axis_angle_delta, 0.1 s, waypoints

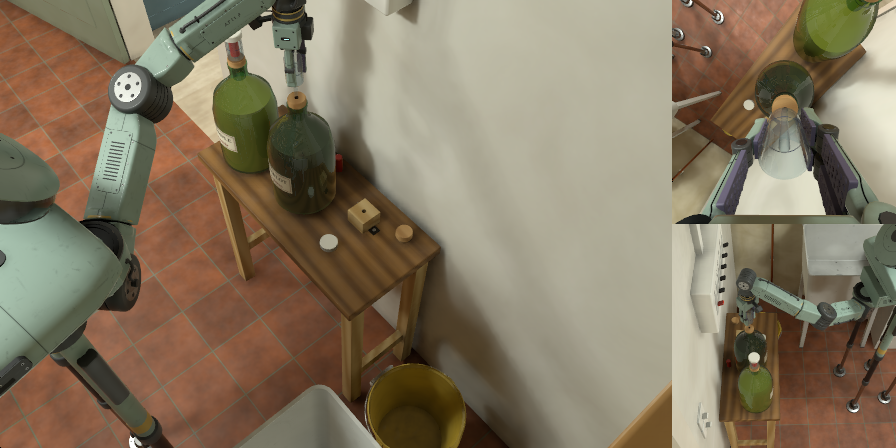R 808 21 428, 0 0 -100, 87 49 0, 38. Base. Camera 36 -724 1365, 44 37 -82, 62 -78 -1

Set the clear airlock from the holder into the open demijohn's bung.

position: 0.1 0.0 -0.4; rotation: -0.81 -0.28 0.51 0.1; gripper: 0.0
base: 0.0 0.0 0.0
